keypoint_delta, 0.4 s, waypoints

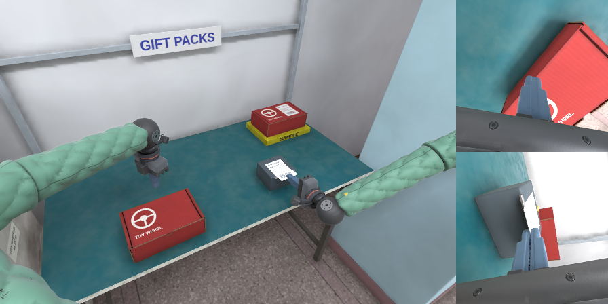R 246 693 740, -43 13 89, -6 -99 12, 0. L -244 636 646, -1 100 0, 80 1 -60, 0. Base. Camera 773, 0 61 79, 100 -1 0

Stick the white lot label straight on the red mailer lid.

R500477494500500499499500499 L500500501500501499500501499
